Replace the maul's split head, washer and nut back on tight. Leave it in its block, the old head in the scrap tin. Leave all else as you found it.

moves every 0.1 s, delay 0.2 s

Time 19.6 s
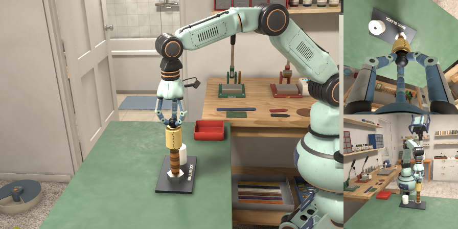C524 R490630534500600500490500401023t500482647i519511646m483510646e572555561

R500500500500444499500
R500500500500445499500
R500500500500444500500
R500500500499444500500
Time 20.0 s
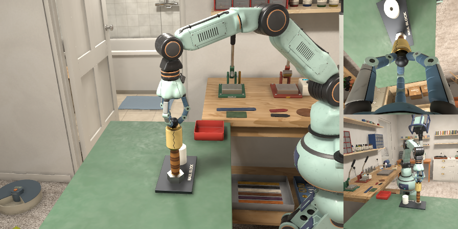C524 R490630534500600500567500426023t500482647i519511646m483510646e572555561

R500500500500447499500
R500500500500467499500
R500500499500487500500
Rt500512495i487490493m514493493
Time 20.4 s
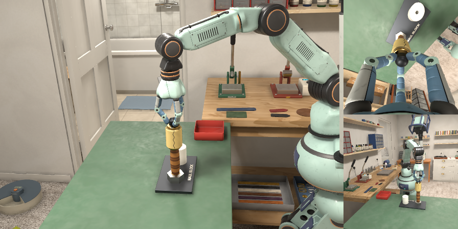C524 R490630534500600500600500498023t500482647i519511646m483510646e572555561

R501500500t500510496i490491495m511495495
hold
hold
R500500500500502500500t500506497i493495497m507496497
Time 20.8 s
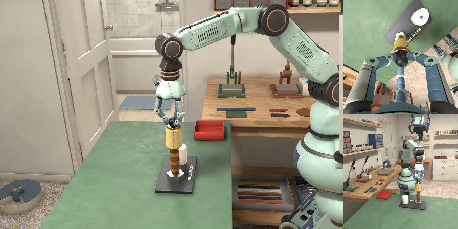C524 R490630534500600500600500509024t500482647i519511646m483510646e572555561

R500500500500504500500t500501500i499499500m501499500
R500500500500507500500t500498500i501501500m498501500
R500500500500514500500t500496500i503502500m496502500
R500501500500530500500t500491499i506505499m493504499
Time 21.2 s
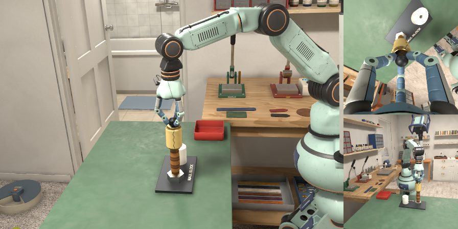C524 R490630534500600500600500506025t500481647i520511647m483510646e572555561

R500500500500546500500t500488499i508506499m492504500
R500500500500553500500t500491499i505503500
R500500500500554501500t500497500i501500501
R500500500500555501500
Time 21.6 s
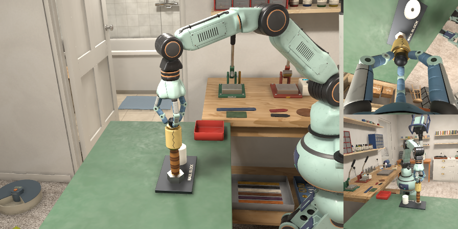C524 R490630534500600500593500464039t500473647i525515646m477514646e572555561

R500500500500555500500i498499500
R500500500500554500500
R500500500500555500500
R500500500500555500500
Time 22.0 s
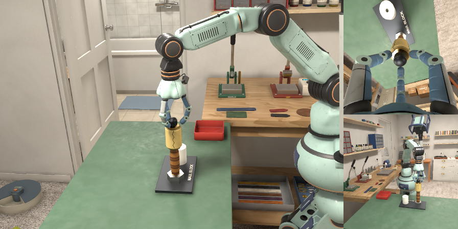C524 R490630534500600500538500408045t500470647i526515647m474515646e572555561

R500500500500555501500
R500500500501554501500
R500500500500555500500
R500500500500555500500
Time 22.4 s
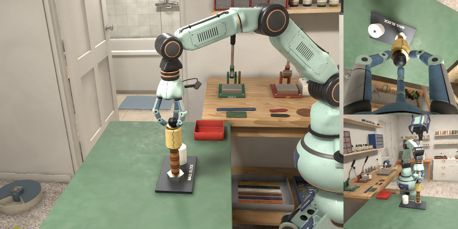C524 R490630534500600500459500409044t500470647i526515647m474515646e572555561

R500500500500555500500
R500500500500555501500
R500500500500554501500
R500500500500555501500
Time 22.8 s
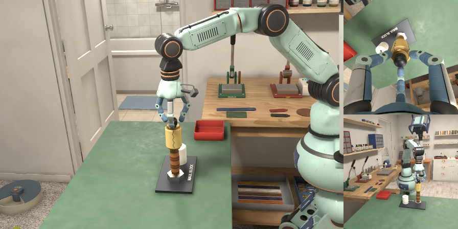C524 R490630534500600500405500468044t500470647i526515647m474515646e572555561

R500500500500555500500
R500500500500555500500
R500500500500555501500
R500500500500555501500
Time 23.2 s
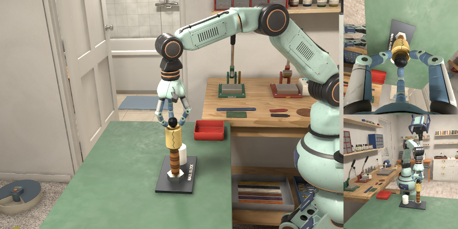C524 R490630534500600500411500546044t500470647i526515647m474515646e572555561

R500500500500555500500
R500500500500555500500
R500500500500555501500
R500500500500554501500
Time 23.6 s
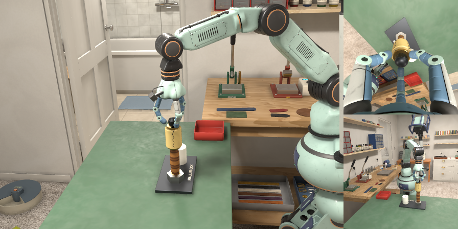C524 R490630534500600500473500596044t500470647i526515647m474515646e572555561

R500500500500555500500
R500500500500555500500
R500500500501551500500
R500500500501533500500
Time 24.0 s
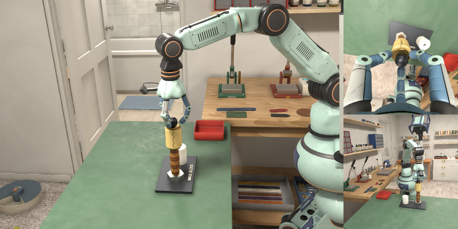C524 R490630534500600499552500585044t500470647i526515647m474515646e572555562

hold
hold
hold
hold
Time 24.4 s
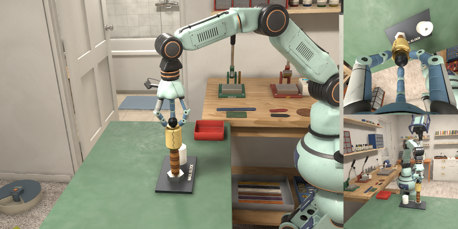C524 R490630534500600500586500550044t500470647i526515647m474515646e572555561

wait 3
Rt500505500i496498500m504497500
hold
Rt500505500i496498500
Rt500505500i496497500m504498500
Rt500505500i496497500m504498500
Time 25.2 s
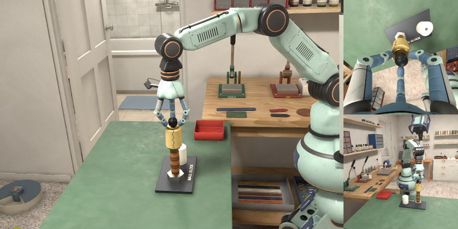C524 R490630534500600500586500551038t500473647i523514647m476514646e572555561

Rt500505500i496497500m504498500
Rt500505500i498499500m504498500
Rt500501500i500501500m504498500
Rm504498500
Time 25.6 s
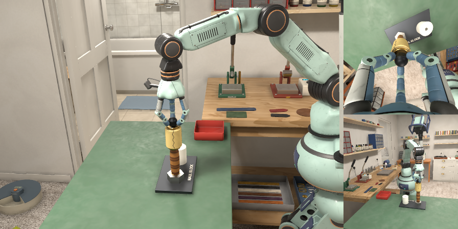C524 R490630534500600500586500551028t500479647i520511647m481511646e572555561

Rt500504498i494496497m504498498
R500501500t500510496i488492494m509495495
Rt500511495i486491493m510494494
R500500500500488500500t500510496i487492495
R500500500500466500500m510494495
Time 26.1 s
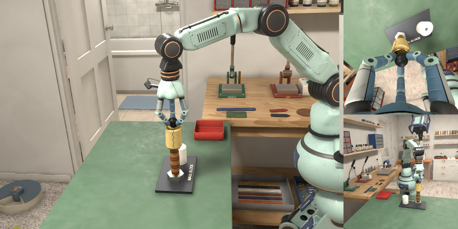C524 R490630534500600500586500551024t500481646i519511646m483510646e572555561

R500500500500450500500
R500500500500445500500t500510496i488491494m512494494
R500500499499444499500t500511495i487490492m513493493
R500500499500443499500t500513494i485489491m515492492
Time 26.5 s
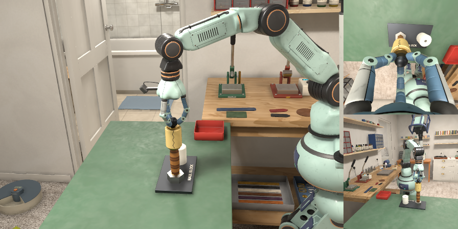C524 R490630534500600500549500587024t500481646i518511647m483509646e572555561

R500500500500444500500m516492492
R500500500500444500500i485489492
R500500500500444499500
R500500500500444499500
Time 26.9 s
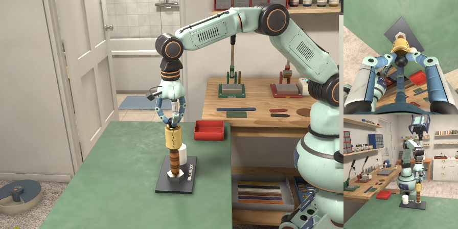C524 R490630534499600500467500594023t500481646i517511646m483509646e572555561

R500500500500444499500
R500500500500444499500
R500500500500444499500
R500500500500443500500i486488492m517493492
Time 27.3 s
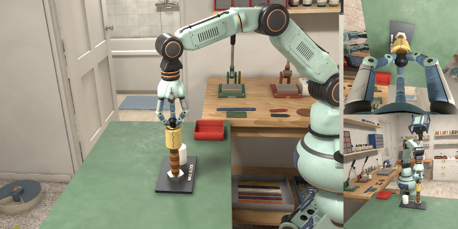C524 R490630534500600500408500540023t500481646i517511646m483509646e572555561

R500500500500445500500
R500500499500445499500
R500500499500445499500
R500500500500443499500
